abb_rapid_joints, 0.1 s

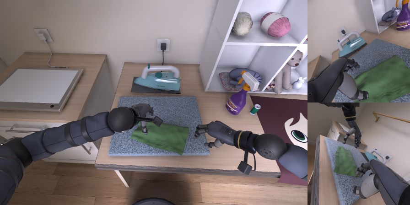R joints -8 69 -24 127 65 -24 -9, 391 -199 826, 17 28 -95, 67 68 32, 31, tips 15 24 124, 23 70 125, 6 70 125, -10 40 66, -21 39 59. L joints 45 33 -69 122 20 -77 70, 463 23 846, 3 -19 -98, -98 19 -7, 76, tips 15 -1 124, 21 -92 126, 4 -93 125, -13 -93 122, -27 -94 107. Torso joints 672. Base. Head 0 50. Camera 127 0 1379, 64 0 -77, 0 -100 0
T_ROB_R: MoveAbsJ [-8.1,69.4,-23.9,127.2,65.4,-23.9,-9.2], vmax, fine, tool0;
T_ROB_R: g_MoveTo 31.2;
T_ROB_R: Set_thumb [14.6,23.8,124.4];
T_ROB_R: Set_index [23.5,69.8,125.3];
T_ROB_R: Set_middle [6.3,70.2,125.5];
T_ROB_R: Set_ring [-9.7,39.7,65.9];
T_ROB_R: Set_little [-21.4,38.9,59.3];
T_ROB_L: MoveAbsJ [44.6,32.9,-69.3,121.8,20.5,-77.5,69.8], vmax, fine, tool0;
T_ROB_L: g_MoveTo 76.1;
T_ROB_L: Set_thumb [14.8,-1.1,124.3];
T_ROB_L: Set_index [21.3,-91.9,125.6];
T_ROB_L: Set_middle [3.6,-92.5,125.3];
T_ROB_L: Set_ring [-12.7,-93.1,122.0];
T_ROB_L: Set_little [-27.3,-93.8,107.3];
Set_torso [671.8];
Set_base [0.0,0.0,0.0];
Set_head [0.0,50.1];

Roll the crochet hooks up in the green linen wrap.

T_ROB_R: MoveAbsJ [-13.2,63.8,-16.0,127.1,67.5,-29.6,-14.7], vmax, fine, tool0;
T_ROB_R: g_MoveTo 31.1;
T_ROB_R: Set_thumb [14.9,24.1,124.4];
T_ROB_R: Set_index [23.5,69.5,125.3];
T_ROB_R: Set_middle [6.3,70.3,125.4];
T_ROB_R: Set_ring [-9.7,39.6,65.9];
T_ROB_R: Set_little [-20.8,39.1,59.1];
T_ROB_L: MoveAbsJ [44.5,32.9,-69.4,121.7,20.4,-77.4,69.8], vmax, fine, tool0;
T_ROB_L: g_MoveTo 76.0;
T_ROB_L: Set_thumb [14.9,-1.7,124.3];
T_ROB_L: Set_index [21.3,-92.1,125.6];
T_ROB_L: Set_middle [3.7,-92.1,125.3];
T_ROB_L: Set_ring [-12.7,-92.6,121.9];
T_ROB_L: Set_little [-28.1,-93.6,107.7];
Set_base [-0.1,0.0,0.0];
Set_head [0.0,50.0];
